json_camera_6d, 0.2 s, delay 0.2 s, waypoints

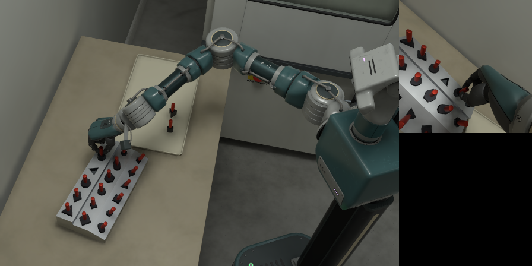R -300 52 1594, -14 59 79, -99 -16 -5, 0, tips 15 36 124, 16 59 125, 7 44 66, -10 41 59, -22 41 53. Base. Camera 2213, 10 -61 -79
{"arm": {"position": [-0.300, 0.052, 1.594], "rotation": [-0.099, 0.788, -0.608, -0.986, -0.162, -0.050], "gripper": 0.000, "thumb": [0.015, 0.036, 0.124], "index": [0.016, 0.059, 0.125], "middle": [0.007, 0.044, 0.066], "ring": [-0.010, 0.041, 0.059], "little": [-0.022, 0.041, 0.053]}, "base": [0.000, 0.000, 0.000]}

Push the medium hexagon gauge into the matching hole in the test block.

{"arm": {"position": [-0.300, 0.055, 1.598], "rotation": [-0.099, 0.787, -0.609, -0.986, -0.162, -0.049], "gripper": 0.000, "thumb": [0.016, 0.042, 0.123], "index": [0.016, 0.054, 0.124], "middle": [0.007, 0.044, 0.066], "ring": [-0.010, 0.041, 0.060], "little": [-0.022, 0.041, 0.053]}, "base": [-0.001, 0.000, -0.001]}
